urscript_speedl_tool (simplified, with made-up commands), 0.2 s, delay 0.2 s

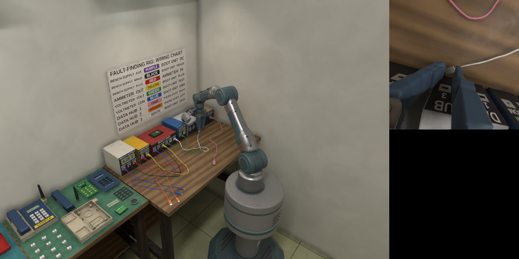R 22 1047 1793, 0 100 -1, -65 -1 -76, 20. Base. Camera 1087, -1 51 86, 100 1 0

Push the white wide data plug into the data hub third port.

speedl(in_tool([0.012, 0.005, 0.000, -0.19, -0.08, 0.62]), a=5)
rq_move(187)
set_base([0.000, 0.000, 0.00])
